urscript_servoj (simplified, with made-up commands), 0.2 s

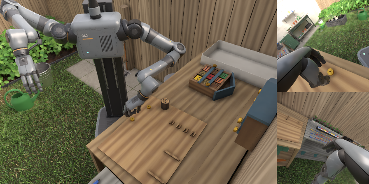R joints 51 126 -34 143 109 -46 28, 452 -261 353, 0 1 -100, 94 34 0, 96, tips 17 -13 122, 29 106 123, 6 107 125, -18 107 121. L joints 9 63 -24 126 81 -64 -33, 440 183 78, -2 1 -100, -25 97 1, 39, tips 17 -19 123, 26 -74 124, 6 -75 124, -13 -40 66. Torso joints 661. Base. Camera 1196 233 946, -73 -1 -68, 3 100 -5
right: servoj([0.8938, 2.1969, -0.5886, 2.4997, 1.8945, -0.8057, 0.4915])
right: rq_move(0)
right: set_thumb([0.017, -0.013, 0.122])
right: set_index([0.029, 0.106, 0.123])
right: set_middle([0.006, 0.107, 0.125])
right: set_ring([-0.018, 0.107, 0.121])
left: servoj([0.1586, 1.0973, -0.4161, 2.2060, 1.4052, -1.1252, -0.5803])
left: rq_move(152)
left: set_thumb([0.017, -0.019, 0.123])
left: set_index([0.026, -0.074, 0.124])
left: set_middle([0.006, -0.075, 0.124])
left: set_ring([-0.013, -0.040, 0.066])
set_torso([0.661])
set_base([0.000, 0.000, 0.0000])

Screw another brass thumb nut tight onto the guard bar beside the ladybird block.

right: servoj([0.8936, 2.1962, -0.5896, 2.4985, 1.8957, -0.8052, 0.4898])
left: servoj([0.1478, 1.0618, -0.4633, 2.1605, 1.3628, -1.0877, -0.6199])
left: rq_move(151)
left: set_index([0.026, -0.075, 0.124])
left: set_ring([-0.013, -0.040, 0.067])
set_base([0.000, 0.000, 0.0004])
